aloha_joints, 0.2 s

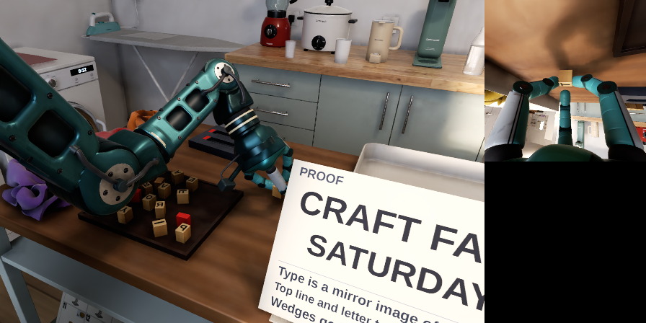R joints 6 25 85 -43 -106 -50, 576 -157 37, 49 -27 -83, 70 69 18, 20, tips 0 -19 152, 18 11 152, -12 7 150. Torso joints 690. Base. Camera 1 -355 406, 79 39 -47, 45 -89 2
[0.105, 0.445, 1.490, -0.753, -1.849, -0.879, 0.13, 0.000, -0.019, 0.152, 0.018, 0.011, 0.152, -0.012, 0.007, 0.150, 0.690, 0.000, 0.000, 0.000]

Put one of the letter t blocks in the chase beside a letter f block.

[0.103, 0.467, 1.555, -0.770, -1.908, -0.948, 0.03, 0.000, -0.014, 0.151, 0.012, 0.007, 0.149, -0.012, 0.007, 0.149, 0.690, 0.000, 0.000, 0.000]
